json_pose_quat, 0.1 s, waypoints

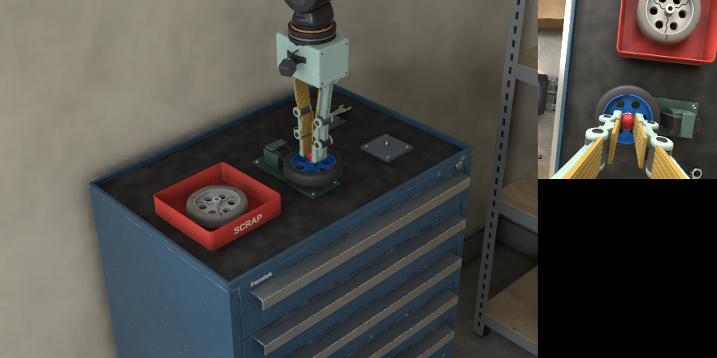R 912 150 90, 0 0 -100, 100 -1 0, 22. Camera -209 1211 1001, 65 -54 -54, -66 -75 -3
{"arm": {"position": [0.912, 0.150, 0.090], "rotation": [0.001, 0.710, 0.704, 0.000], "gripper": 0.022}}

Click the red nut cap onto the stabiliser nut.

{"arm": {"position": [0.912, 0.150, 0.088], "rotation": [0.001, 0.710, 0.704, 0.001], "gripper": 0.000}}
